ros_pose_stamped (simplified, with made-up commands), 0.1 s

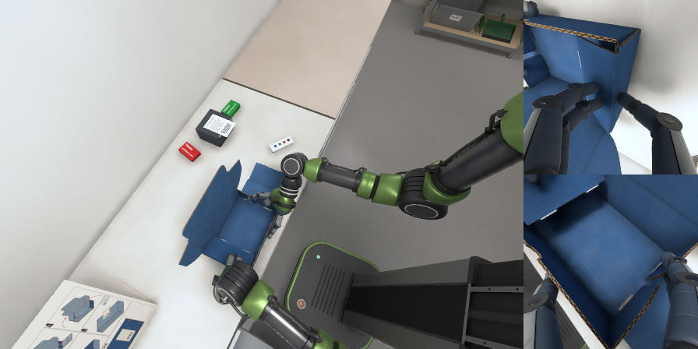R 456 -66 54, 48 47 -74, 77 -63 11, 126, tips 0 -76 145, 12 71 147, -12 76 146. L 475 130 78, 32 -40 -86, 4 91 -41, 19, tips 0 16 144, 12 -24 146, -12 -16 146. Base. Camera 323 132 903, 21 -37 -91, -90 -43 -4
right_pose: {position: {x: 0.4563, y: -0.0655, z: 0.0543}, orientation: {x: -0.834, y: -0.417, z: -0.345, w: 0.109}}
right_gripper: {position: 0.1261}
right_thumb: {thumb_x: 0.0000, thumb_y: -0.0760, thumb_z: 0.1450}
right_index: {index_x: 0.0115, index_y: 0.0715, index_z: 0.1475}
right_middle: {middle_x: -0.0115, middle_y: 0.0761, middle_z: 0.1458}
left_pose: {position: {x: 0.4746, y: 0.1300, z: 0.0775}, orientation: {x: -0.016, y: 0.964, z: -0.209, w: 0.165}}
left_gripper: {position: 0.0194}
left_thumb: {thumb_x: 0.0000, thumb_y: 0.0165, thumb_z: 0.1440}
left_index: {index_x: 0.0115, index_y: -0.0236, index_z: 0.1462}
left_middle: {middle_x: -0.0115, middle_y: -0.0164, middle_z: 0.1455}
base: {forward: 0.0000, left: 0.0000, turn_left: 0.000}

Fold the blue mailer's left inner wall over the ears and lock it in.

right_pose: {position: {x: 0.4566, y: -0.0649, z: 0.0526}, orientation: {x: -0.835, y: -0.414, z: -0.344, w: 0.111}}
right_thumb: {thumb_x: 0.0000, thumb_y: -0.0753, thumb_z: 0.1456}
right_index: {index_x: 0.0115, index_y: 0.0775, index_z: 0.1445}
right_middle: {middle_x: -0.0115, middle_y: 0.0673, middle_z: 0.1488}
left_pose: {position: {x: 0.4739, y: 0.1282, z: 0.0706}, orientation: {x: -0.016, y: 0.971, z: -0.179, w: 0.161}}
left_gripper: {position: 0.0037}
left_thumb: {thumb_x: 0.0000, thumb_y: 0.0142, thumb_z: 0.1434}
left_index: {index_x: 0.0115, index_y: -0.0203, index_z: 0.1454}
left_middle: {middle_x: -0.0115, middle_y: -0.0144, middle_z: 0.1450}
base: {forward: 0.0001, left: 0.0000, turn_left: 0.000}
